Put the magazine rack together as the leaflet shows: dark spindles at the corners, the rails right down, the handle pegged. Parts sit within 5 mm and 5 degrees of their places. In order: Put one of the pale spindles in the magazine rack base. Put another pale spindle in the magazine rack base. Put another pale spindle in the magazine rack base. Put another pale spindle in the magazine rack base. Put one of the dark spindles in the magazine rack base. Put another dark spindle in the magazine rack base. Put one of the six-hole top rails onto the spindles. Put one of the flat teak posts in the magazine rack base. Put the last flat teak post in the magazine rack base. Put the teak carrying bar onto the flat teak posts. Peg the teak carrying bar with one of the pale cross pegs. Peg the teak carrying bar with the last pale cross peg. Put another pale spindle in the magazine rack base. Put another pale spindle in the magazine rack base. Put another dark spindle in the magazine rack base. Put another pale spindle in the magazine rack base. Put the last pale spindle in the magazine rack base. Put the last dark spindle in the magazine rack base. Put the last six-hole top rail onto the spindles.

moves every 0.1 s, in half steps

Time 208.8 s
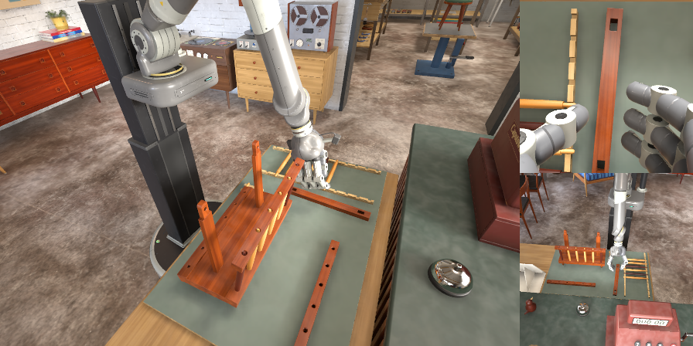C540 R542645414532594489454506412037t500469676i530529678m500529678r470529678e480491437

R517520494512504535500
R520520493512502535500
R523528492511502532500
R523534492509502527500e536568490
R515534495505502515500
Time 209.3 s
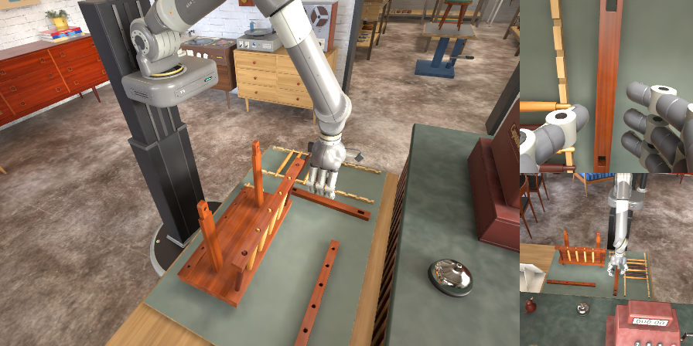C540 R548652412502600499451500413037t500469676i530529678m500529678r470529678e490505436

R507530498
R501516503
hold
R500500500500500500500
hold
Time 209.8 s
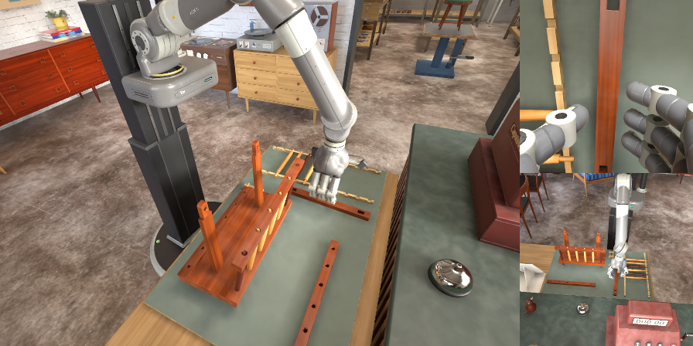C540 R549656412500600500450500413037t500469676i530529678m500529678r470529678e492510436

hold
R498512499
R498526499
R498536499
R500538500
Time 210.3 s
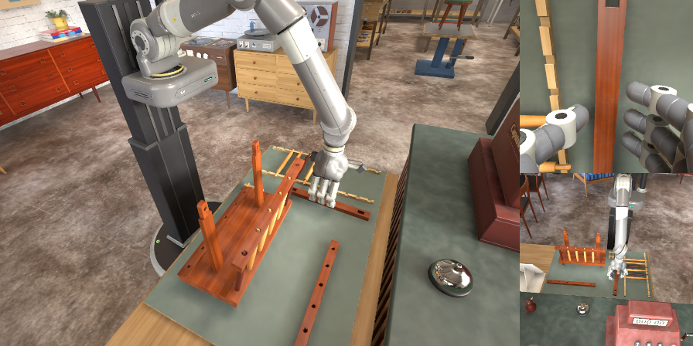C540 R549661412500600500450500413037t500469676i530529678m500529678r470529678e493513435

R500532500
R500522500t500505500i500497501m500497501r500495500
R499512502i500496501m500496501r500494500
Rt500505500i500495500m500495500r500494500
R499504502t500505500i500494500m500494500r500494500
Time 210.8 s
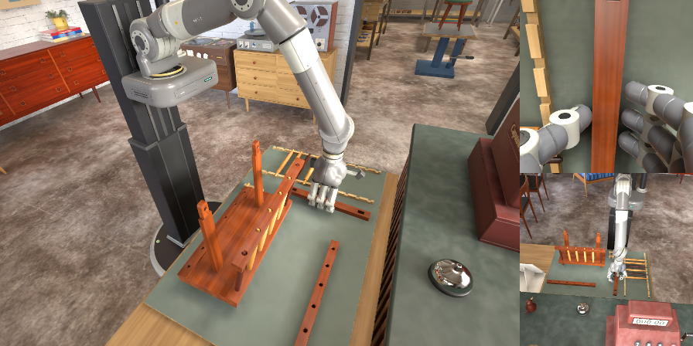C540 R548666412500600500450500413030t500473676i530526678m500526678r470525679e495517435

Rt500501500i500494500m500494500r500494500
Ri500494500m500494500r500493499
Ri500500499m500499499r500492499
Rr500492499
Rt500505499i500496499m500496499r500498499
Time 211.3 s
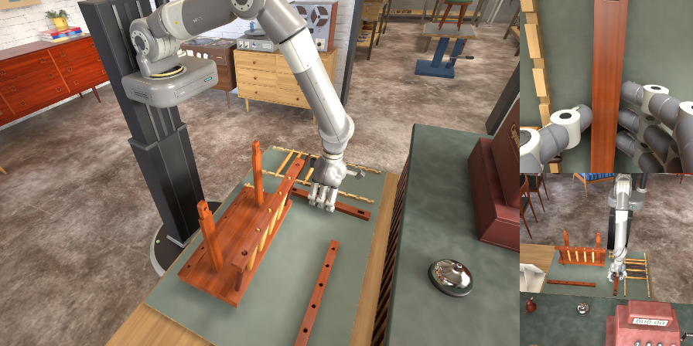C540 R548666412500600500450500413026t500473676i530522678m500522678r470521679e495517435

Rt500514495i500491498m500491498r500493497
Rt500522491i500487496m500487496r500489495
R499502502t500524490i500487495m500486495r500487495
R500488500i500487496r500488496
R500468500
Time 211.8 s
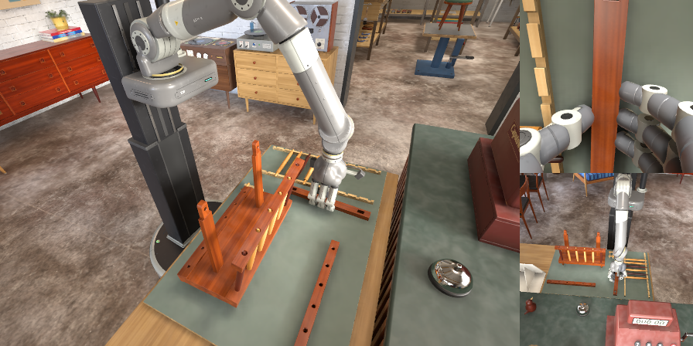C540 R549666412500600500450500413023t500475675i530520678m500520678r470520678e495517435

R498438499500506500500m500487496
R496416499499514502500
R495404496501524503500
R492400493501532503500
R486398486500536504500e467436517
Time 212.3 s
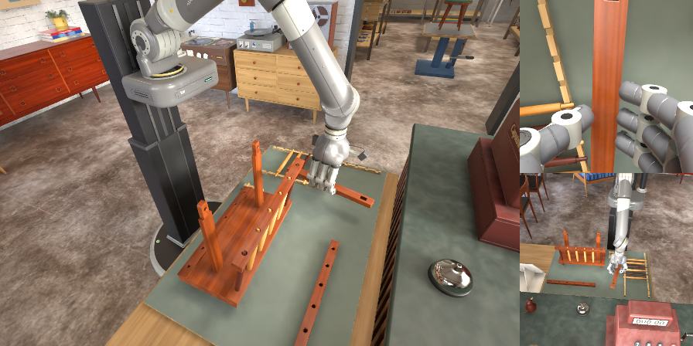C540 R547643411499600500436500423023t500475675i530520678m500520678r470520678e489500440

R483398483500538504500
R476400478501538503500
R472400474503538503500
R460404470503538503500
R454408463501538503500
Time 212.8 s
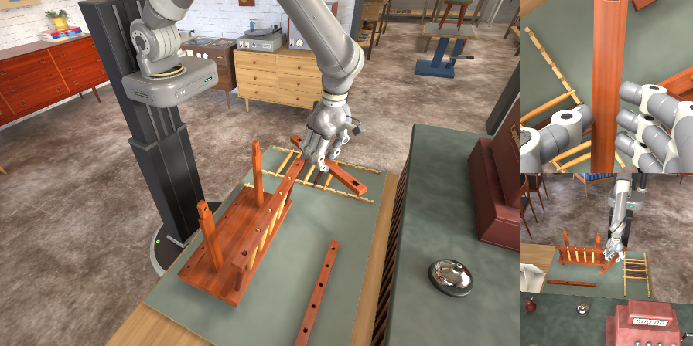C540 R540615405498600502413499451022t500475675i530520678m500520678r470520678e477483445

R445414459501538503500
R438422456502538501500
R430430454500536500500
R424438451499536502500
R421448450499536502500t500522491i500486495e451470500
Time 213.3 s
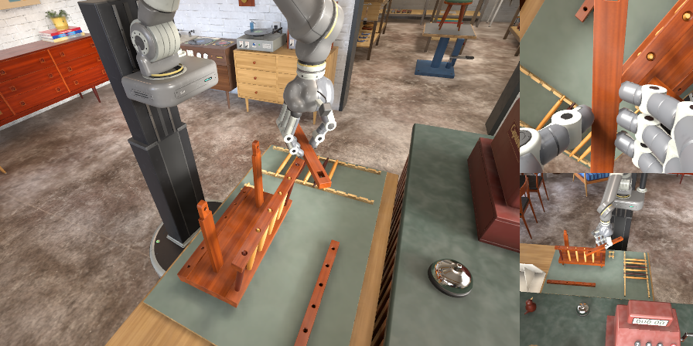C540 R522594393499600502401499485022t500475675i530520678m500520678r470520678e463471448

R417456448500536500500
R411464446500536500500
R411470448499536502500
R412478451497536501500
R413486453497536501500
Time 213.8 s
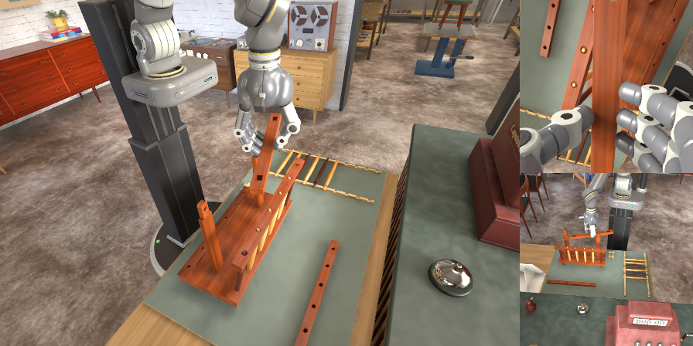C540 R498585379500600501402500521022t500475675i530520678m500520678r470520678e451464448

R413494453497534501500
R420502456497530501500
R445510470500520500500
R470514484500510500500
R486510492
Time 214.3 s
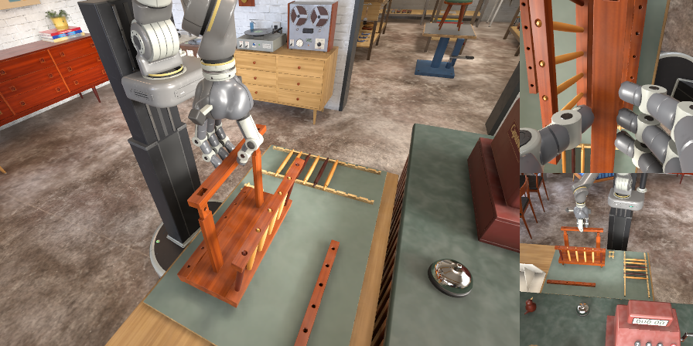C540 R480586369501600501410500543022t500475675i530520678m500520678r470520678e447464445

hold
hold
hold
R502506501500500504500
R501512503500500506500
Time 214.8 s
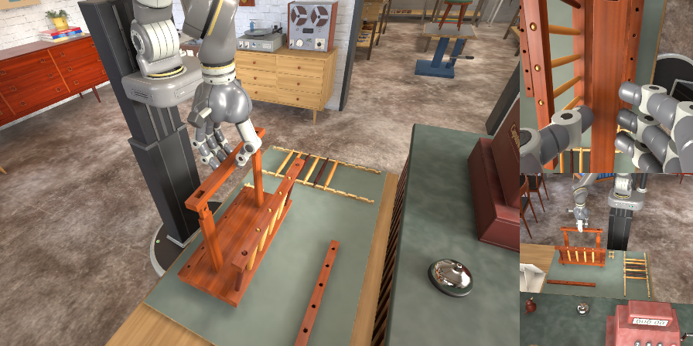C540 R479588369498600500410498543022t500475675i530520678m500520678r470520678e447464445

R502518501500500504500
R500522500
R500524500499500502500
R499524502
R499524502
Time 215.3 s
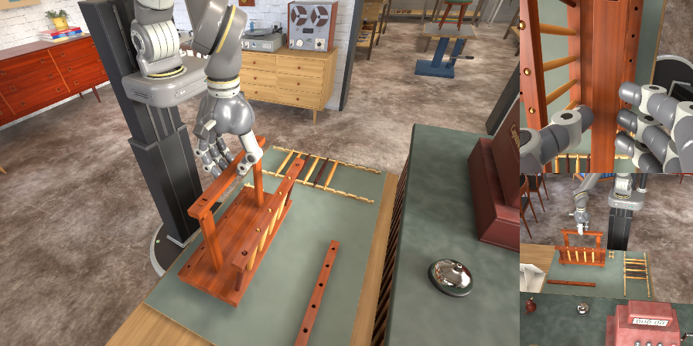C540 R479594369496600500410496543022t500475675i530520678m500520678r470520678e451466443

R500524500
R500522500
R500518500
hold
hold
R500502500t500517494i500489496m500490497r500491497
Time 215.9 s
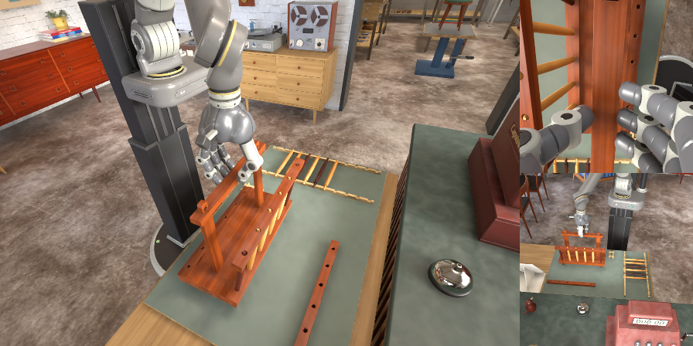C540 R479599369496600500410497543022t500475675i530520678m500520678r470520678e452468441

Rt500506498i500496499m500497499r500497499
R500502500t500499500i500501500m500501500r500501500
Rt500498500i500502500m500502500r500502500
Rt500497500i500503500m500503500r500503500
R500500500t500496500i500504500m500504500r500504500
R500488500t500492500i500509500m500509500r500508500
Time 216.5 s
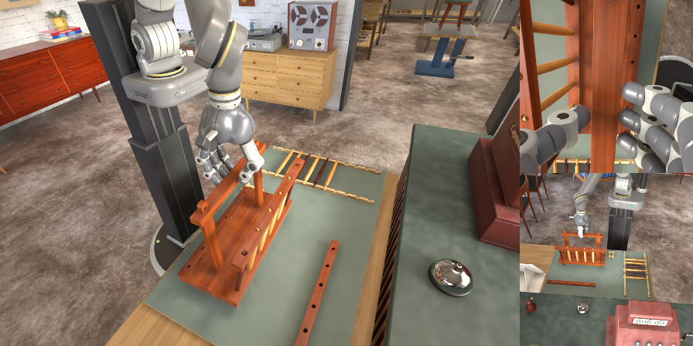C540 R479599369496600500410496543032t500470676i530525678m500525678r470525678e453468441

R500478500t500495500i500507500m500507500
R500472500t500498500
R500474500
R502486501
hold
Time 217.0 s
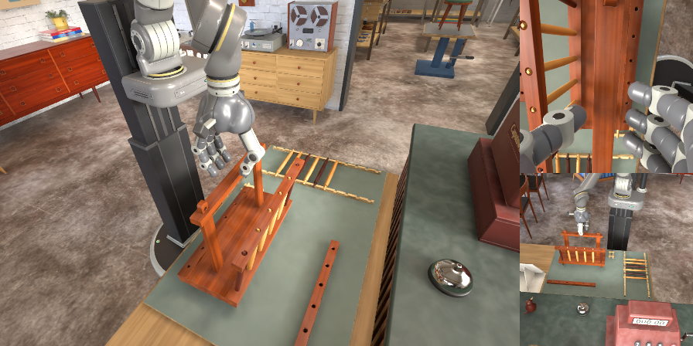C540 R479593369496600500410497543041t500467676i530531678m500531678r470531678e451466443

R500500500
hold
Rt500499501i500501500m500501500r500501500
Rt500491503i500514503m500509502r500513503
Rt500472506i500545503m500528505r500545503
Rt500454503i500565494m500541503r500565494
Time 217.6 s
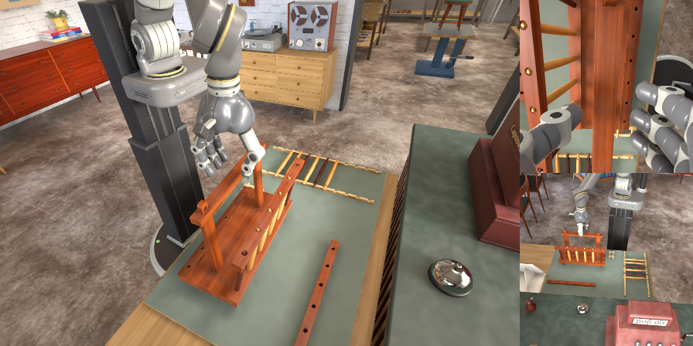C540 R479593369496600500410497543061t500458679i530548682m500542681r470547682e451466443

Rt500450497i500567482m500548497r500568482
Rt500467495i500544481m500534494r500545481
Rt500483495i500523487m500518495r500524486
Rt500490496i500512491m500506498r500513491
Rt500495498i500509494r500509493
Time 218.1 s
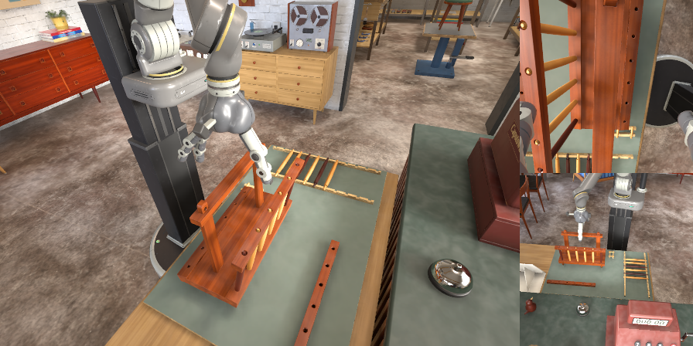C540 R479593369496600500410496543153t500411677i530617663m500590678r470619662e451466443

R502500501t500501499i500508494m500496500r500506495
R505498508t500511500m500488500
R514498520t500512500m500488500
R526506542t500510499m500489499
R538518562t500508500m500489500e503492520
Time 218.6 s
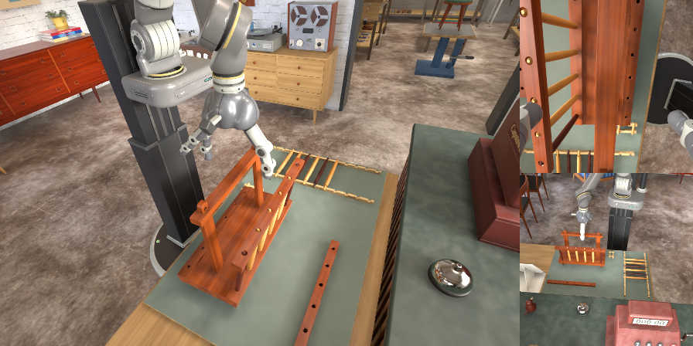C540 R483593374496600500410497543133t500421676i530625657m500576678r470624657e451465446

R539530575502502501500t500507500m500488500
R537538581t500506500m500488500
R532542583502502501500t500507499m500488500
R525544585t500507499m500488500
R514548585503502499500t500508499m500488500
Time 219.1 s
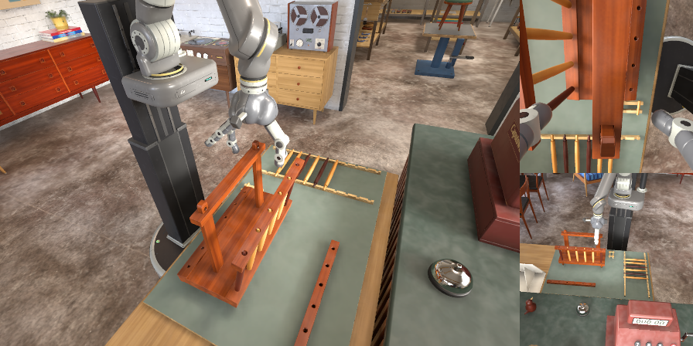C540 R492604396496600501411495545104t500431676i530625657m500558678r470624657e455465452

R506550584t500509500m500488499
R494552581501502498500t500509500m500488493
R485556578t500510500m500488488
R473562569t500510500m500487484
R467570558501500498500t500510500m500489489
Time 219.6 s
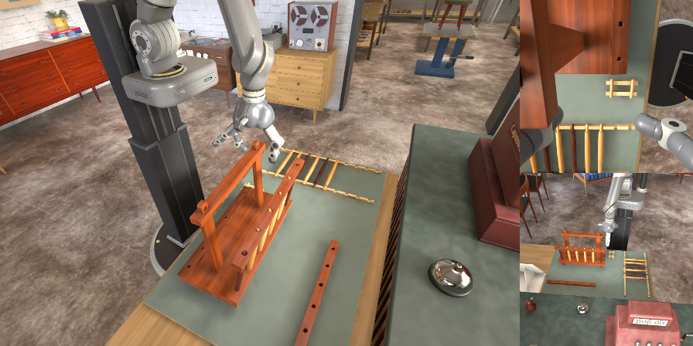C540 R490620419497600502411496546071t500443676i530625657m500537666r470624657e460466456

R472580545499500497500t500509498m500490494
R483588532498500495500t500512490m500491498
R500592522t500512487
R515592512499500497500t500512485m500495500
R521588508499498497500t500511490m500495500
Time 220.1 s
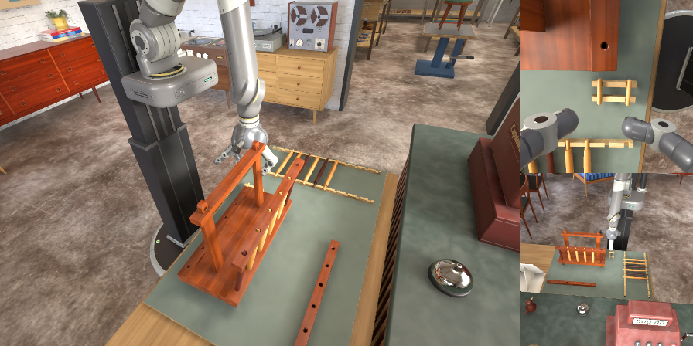C540 R487645427499600501411499546040t500461663i530625657m500524660r470624657e473479444

R519580505t500508494m500496500
R512558502499500497500t500506498m500497500
R504534501t500505500
R500514500t500506501
R500504500t500506501
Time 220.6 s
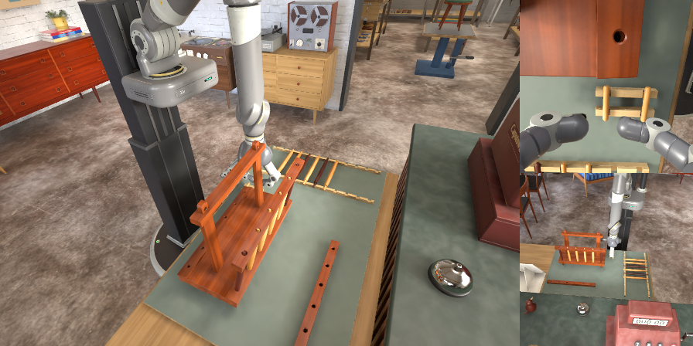C540 R490659428500600500411500546026t500472657i530625657m500520660r470624657e480492436

Rt500505500
Rt500500499m500499500
R500500500t500502500m500499500
R500510500t500501500m500498499r500500501
R500524500t500503499i500497502m500495498r500495504
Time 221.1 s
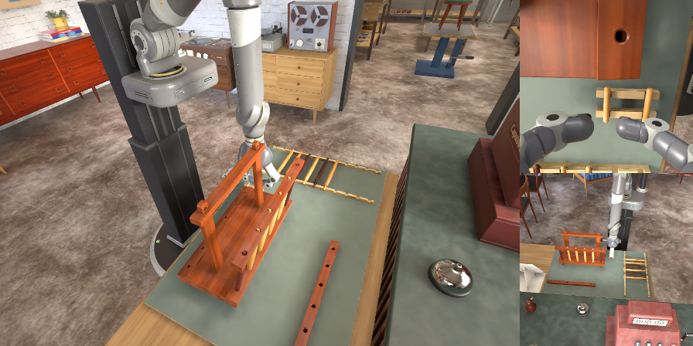C540 R490661428500600500411500546020t500476658i530625657m500519659r470625657e480493435

R498536499t500502500i500500499m500501500r500499500
R499540497r500502498
R500532500i500503497r500505496
R500520500i500503497
R500510500i500503497r500503497
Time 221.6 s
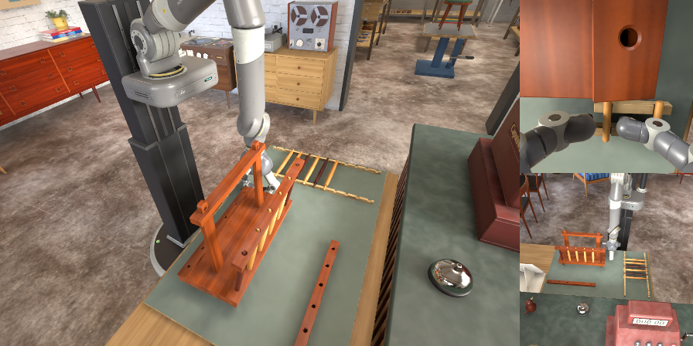C540 R490669428500600500411500546019t500478658i530619662m500520660r470623658e483501430

Ri500503497
R500500500i500506494
Rt500504500m500496500
Rt500505500
Rm500495500
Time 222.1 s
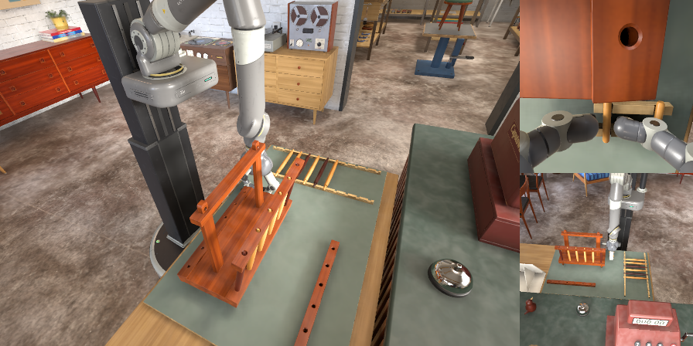C540 R490669428500600500411500546013t500481658i530619662m500517660r470624657e484501430

Rt500504500m500496500
Rt500503500m500496500
Rt500503500m500495500
Rt500504500
Rt500504500m500495500
